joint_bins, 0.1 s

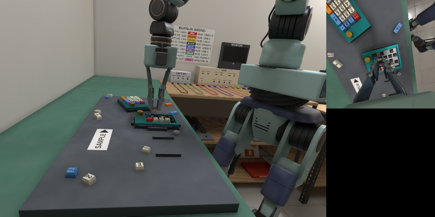R joints -19 47 -48 115 54 43 50, 446 -142 87, 1 0 -100, -92 40 -1, 13. Torso joints 409. Camera 748 374 253, -52 -80 -29, -85 52 10

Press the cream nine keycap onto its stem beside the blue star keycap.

129 129 129 128 129 127 127 0 128
